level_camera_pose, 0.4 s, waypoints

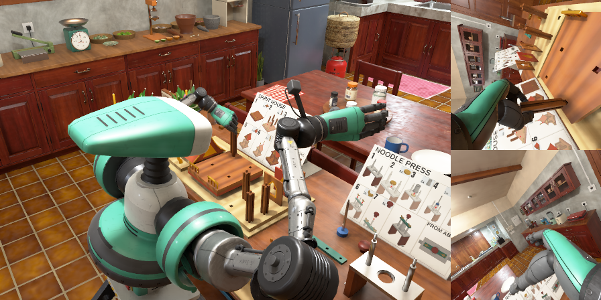R 318 389 850, 52 20 83, 84 -29 -45, 96, tips 15 -12 123, 21 106 124, 4 106 125, -13 107 122, -28 104 102. L 32 794 1516, 50 79 35, -60 2 80, 8, tips 15 -31 124, 15 -63 125, 7 -45 65, -10 -42 58, -21 -41 53. Base. Camera 986, 0 51 86, 100 0 0
R579597463552520583584471455096t500500500i500500500m500500500r500500500l500500500 L508699629550579535440502580008t500500500i500500500m500500500r500500500l500500500 B500500500

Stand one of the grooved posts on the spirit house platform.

L508703629550579536440502580000t500495499i500505499m500500499r500500499l501500500
